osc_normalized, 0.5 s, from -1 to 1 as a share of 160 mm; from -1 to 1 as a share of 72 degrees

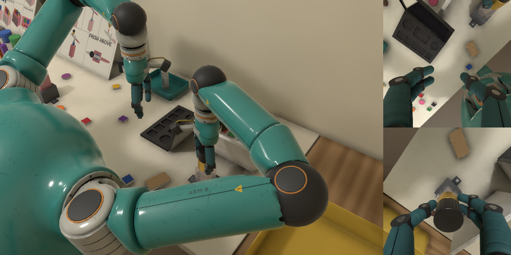R 372 -185 105, -1 0 -100, 56 83 -1, 38, tips 0 -28 145, 12 28 146, -12 27 146. L 337 20 188, 1 0 -100, -71 -70 -1, 50, tips 0 34 146, 12 -33 147, -12 -33 146. Base. Camera -45 -587 731, 51 55 -66, 73 -68 -1

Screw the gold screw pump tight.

[0.000, 0.000, 0.000, 0.000, 0.000, -0.094, 0.75, 0.000, 0.144, -0.053, 0.000, -0.109, -0.031, 0.000, -0.107, -0.032, 0.000, 0.000, 0.000, 0.000, 0.000, 0.000, 0.21, 0.000, 0.000, 0.000, 0.000, 0.000, 0.000, 0.000, 0.000, 0.000, 0.000, 0.000, 0.000]
